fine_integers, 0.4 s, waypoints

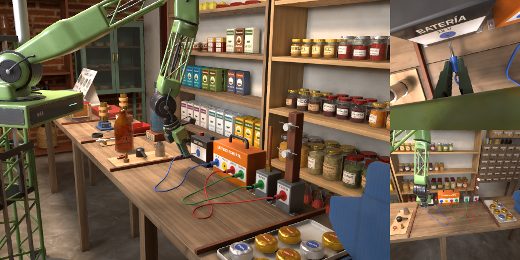R 633 220 46, 30 29 -91, 70 -71 0, 13. Base. Camera 1016 -1151 501, -24 94 -24, 97 25 0
63268,21950,4578,-26998,-11103,-5922,1344,0,0,0

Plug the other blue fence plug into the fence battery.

65024,23752,4560,-27057,-10996,-5933,33,-6,0,0
